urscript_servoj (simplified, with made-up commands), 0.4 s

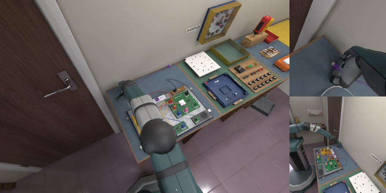R joints -98 70 55 17 -7, -60 749 -14, 7 3 -100, -24 97 1, 11, tips 18 29 106, 18 65 107, 7 43 75. Torso joints 640. Base. Head 77 58. Camera -45 240 742, 11 51 -85, 98 -22 0
servoj([-1.7161, 1.2303, 0.9536, 0.3003, -0.1265])
rq_move(227)
set_thumb([0.018, 0.029, 0.106])
set_index([0.018, 0.065, 0.107])
set_middle([0.007, 0.043, 0.075])
set_torso([0.640])
set_base([0.000, 0.000, 0.0000])
set_head([1.3500, 1.0187])

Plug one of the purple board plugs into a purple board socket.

servoj([-1.7157, 1.2467, 0.9410, 0.2965, -0.1264])
rq_move(229)
set_thumb([0.018, 0.031, 0.106])
set_index([0.018, 0.063, 0.108])
set_middle([0.006, 0.044, 0.074])
set_base([0.000, 0.000, -0.0004])
set_head([1.3475, 1.0188])
